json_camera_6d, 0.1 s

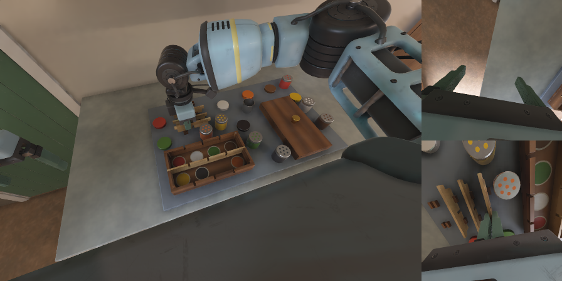R -80 -54 513, 1 52 85, 32 81 -50, 4. L -422 76 354, 0 53 85, 95 -28 17, 110. Base. Head -19 58. Camera 460, 0 -53 -85
{"right": {"position": [-0.080, -0.054, 0.513], "rotation": [0.948, -0.275, 0.159, 0.318, 0.807, -0.499], "gripper": 0.004}, "left": {"position": [-0.422, 0.076, 0.354], "rotation": [-0.324, -0.799, 0.506, 0.946, -0.276, 0.170], "gripper": 0.110}, "base": [0.000, 0.000, 0.000], "head": [-0.330, 1.015]}

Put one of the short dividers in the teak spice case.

{"right": {"position": [-0.079, -0.069, 0.486], "rotation": [0.942, -0.288, 0.170, 0.334, 0.797, -0.503], "gripper": 0.000}, "left": {"position": [-0.422, 0.076, 0.354], "rotation": [-0.324, -0.799, 0.506, 0.946, -0.276, 0.170], "gripper": 0.110}, "base": [0.000, 0.000, 0.000], "head": [-0.330, 1.014]}
